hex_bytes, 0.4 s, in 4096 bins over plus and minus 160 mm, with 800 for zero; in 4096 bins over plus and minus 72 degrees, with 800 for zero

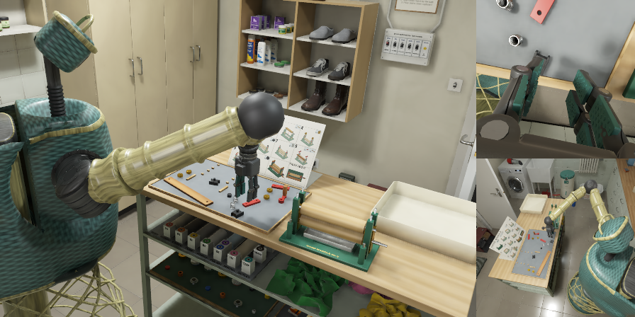R 61 792 1429, 1 100 -1, 79 -1 -62, 43. Base. Camera 908, 2 41 91, 100 -4 0

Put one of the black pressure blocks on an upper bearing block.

7B26AE99A7FF8008B69E0800800800
